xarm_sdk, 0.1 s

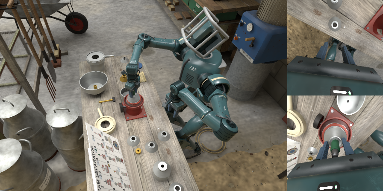R 486 2 897, 0 1 -100, -71 -71 0, 44. L 302 240 931, 1 0 -100, 26 -97 1, 45. Base. Camera 654 885 1854, -18 -65 -74, -97 25 1
right.set_servo_cartesian([485.9, 1.7, 896.7, -179.9, 0.4, -44.9])
right.set_gripper_position(337)
left.set_servo_cartesian([302.0, 240.1, 931.0, 179.6, -0.5, 15.1])
left.set_gripper_position(351)
base.move(0.0, 0.0, 0.0)

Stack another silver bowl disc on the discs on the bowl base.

right.set_servo_cartesian([485.8, 1.5, 896.0, -180.0, 0.4, -44.9])
right.set_gripper_position(370)
left.set_servo_cartesian([302.1, 239.8, 930.9, 179.6, -0.4, 15.1])
base.move(0.0, 0.2, 0.0)
